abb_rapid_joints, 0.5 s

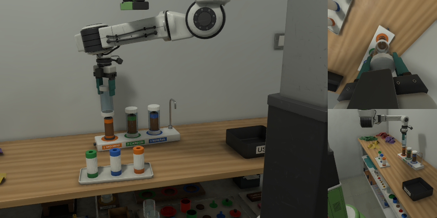R joints -51 80 92 66 -82 -84 -136, 898 141 264, 0 0 -100, 86 51 0, 58. Torso joints 590. Base. Camera -515 594 613, 85 -45 -28, -47 -88 -2
MoveAbsJ [-50.6,80.2,91.8,66.2,-81.8,-84.2,-136.4], vmax, fine, tool0;
g_MoveTo 57.8;
Set_torso [589.8];
Set_base [0.0,0.0,0.0];

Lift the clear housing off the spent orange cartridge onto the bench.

MoveAbsJ [-62.2,80.6,94.0,73.5,-82.0,-83.4,-113.4], vmax, fine, tool0;
g_MoveTo 48.4;
Set_base [0.0,-0.1,0.0];
